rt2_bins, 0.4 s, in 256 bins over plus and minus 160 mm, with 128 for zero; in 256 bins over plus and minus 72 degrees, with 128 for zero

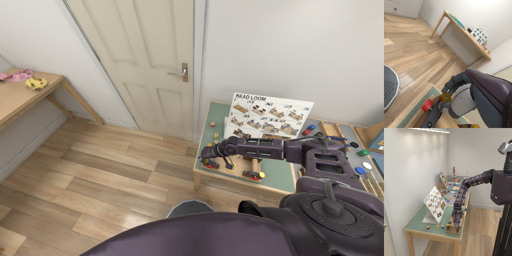R 357 -121 85, -1 0 -100, 27 96 0, 17, tips 13 24 104, 20 53 104, 5 55 105, -8 34 51, -18 33 46. Base. Head -8 55. Camera 122 -12 746, 57 -8 -82, -14 -99 0

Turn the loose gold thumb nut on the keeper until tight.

0 129 128 128 128 128 58 248 128 122 131 128 131 130 128 130 130 128 129 127 128 129 126 128 128 128 128 128
